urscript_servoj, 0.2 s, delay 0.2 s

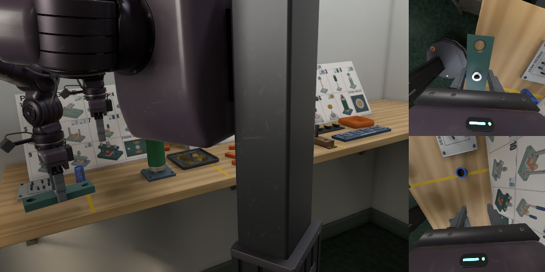R joints 107 25 -118 85 -71 17 94, 544 -144 130, -1 0 -100, 81 -58 0, 48. L joints 99 29 -116 110 -67 1 59, 417 99 64, 0 0 -100, 94 -35 0, 48. Torso joints 781. Base. Camera -301 493 399, 55 -79 -28, -83 -56 -5
servoj([1.8714, 0.4418, -2.0577, 1.4778, -1.2438, 0.3009, 1.6376]) # right
rq_move(143) # right
servoj([1.7361, 0.5067, -2.0169, 1.9187, -1.1741, 0.0090, 1.0231]) # left
rq_move(144) # left
set_torso([0.781])
set_base([0.000, 0.000, 0.0000])

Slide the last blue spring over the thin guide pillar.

servoj([1.7703, 0.1859, -2.0789, 1.2724, -1.1725, 0.3122, 1.6286]) # right
servoj([1.8057, 0.6241, -1.9928, 2.2490, -1.2356, -0.0233, 1.1050]) # left
rq_move(167) # left
set_base([0.000, 0.000, 0.0002])
